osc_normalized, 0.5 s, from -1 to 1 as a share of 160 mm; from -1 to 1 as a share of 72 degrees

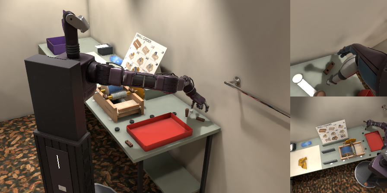R 470 -560 80, 15 0 -99, -3 -100 -1, 74, tips 12 -4 105, 20 82 105, 5 82 105, -8 34 55, -18 32 50. Base. Camera -1073 -824 963, 82 33 -47, 37 -93 1

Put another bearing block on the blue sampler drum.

[0.009, -0.059, -0.144, -0.001, -0.012, -0.091, -0.83, 0.000, 0.000, 0.000, 0.000, 0.000, 0.000, 0.000, 0.000, 0.000, 0.000, 0.000, 0.000, 0.000, 0.000, 0.000, 0.000, 0.000, 0.000]
